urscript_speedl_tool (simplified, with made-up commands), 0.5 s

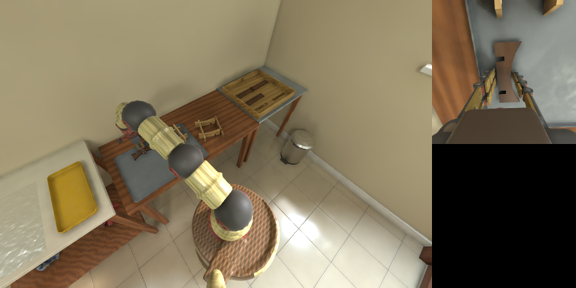R -513 939 599, -1 100 1, 61 1 -79, 45. Base. Camera 964, 0 82 57, 100 -1 0

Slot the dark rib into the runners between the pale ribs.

speedl(in_tool([0.000, 0.000, 0.000, 0.00, 0.00, 0.00]), a=5)
rq_move(206)
set_base([0.000, 0.000, 0.000])
